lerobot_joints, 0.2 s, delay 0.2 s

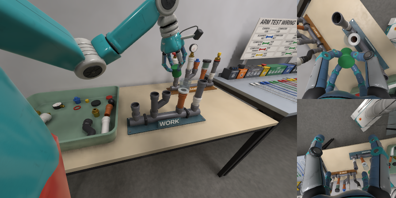R joints 107 40 -79 78 -69 95 151, 487 -100 465, 0 0 -100, 0 100 0, 126, tips 0 -73 123, 72 0 123, 0 72 123, -72 0 123. L joints 40 35 -16 102 45 -103 96, 536 268 280, 37 -12 -92, -48 -88 -7, 33, tips 0 23 122, 23 0 123, 0 -24 122, -24 0 122. Torso joints 524. Base. Head 43 33. Camera 142 61 398, 61 57 -55, 68 -73 0
{"right_j1.pos": 107.1, "right_j2.pos": 40.0, "right_j3.pos": -78.5, "right_j4.pos": 78.5, "right_j5.pos": -69.0, "right_j6.pos": 95.4, "right_j7.pos": 151.5, "right_grip.pos": 100, "right_thumb_x.pos": 0.0, "right_thumb_y.pos": -72.6, "right_thumb_z.pos": 123.2, "right_index_x.pos": 72.4, "right_index_y.pos": 0.0, "right_index_z.pos": 123.3, "right_middle_x.pos": 0.0, "right_middle_y.pos": 72.4, "right_middle_z.pos": 123.3, "right_ring_x.pos": -72.4, "right_ring_y.pos": 0.0, "right_ring_z.pos": 123.3, "left_j1.pos": 40.0, "left_j2.pos": 35.1, "left_j3.pos": -15.7, "left_j4.pos": 102.2, "left_j5.pos": 44.7, "left_j6.pos": -102.9, "left_j7.pos": 95.6, "left_grip.pos": 26, "left_thumb_x.pos": 0.0, "left_thumb_y.pos": 22.7, "left_thumb_z.pos": 122.3, "left_index_x.pos": 23.1, "left_index_y.pos": 0.0, "left_index_z.pos": 122.6, "left_middle_x.pos": 0.0, "left_middle_y.pos": -24.0, "left_middle_z.pos": 122.3, "left_ring_x.pos": -23.6, "left_ring_y.pos": 0.0, "left_ring_z.pos": 122.4, "t1.pos": 523.8, "forward.pos": 0.0, "left.pos": 0.0, "turn_left.pos": 0.0, "pan.pos": 42.9, "tilt.pos": 33.2}

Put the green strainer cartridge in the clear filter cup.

{"right_j1.pos": 107.3, "right_j2.pos": 40.0, "right_j3.pos": -78.4, "right_j4.pos": 78.4, "right_j5.pos": -68.9, "right_j6.pos": 95.6, "right_j7.pos": 151.4, "right_grip.pos": 100, "right_thumb_x.pos": 0.0, "right_thumb_y.pos": -72.5, "right_thumb_z.pos": 123.2, "right_index_x.pos": 72.3, "right_index_y.pos": 0.0, "right_index_z.pos": 123.3, "right_middle_x.pos": 0.0, "right_middle_y.pos": 72.3, "right_middle_z.pos": 123.3, "right_ring_x.pos": -72.3, "right_ring_y.pos": 0.0, "right_ring_z.pos": 123.3, "left_j1.pos": 59.5, "left_j2.pos": 35.2, "left_j3.pos": -33.2, "left_j4.pos": 83.3, "left_j5.pos": 58.1, "left_j6.pos": -108.2, "left_j7.pos": 97.9, "left_grip.pos": 15, "left_thumb_x.pos": 0.0, "left_thumb_y.pos": 0.9, "left_thumb_z.pos": 109.9, "left_index_x.pos": -9.9, "left_index_y.pos": -1.0, "left_index_z.pos": 101.6, "left_middle_x.pos": 0.0, "left_middle_y.pos": 7.4, "left_middle_z.pos": 102.9, "left_ring_x.pos": 8.3, "left_ring_y.pos": -1.0, "left_ring_z.pos": 102.4, "t1.pos": 522.8, "forward.pos": 0.0, "left.pos": 0.1, "turn_left.pos": 0.0, "pan.pos": 42.9, "tilt.pos": 33.2}
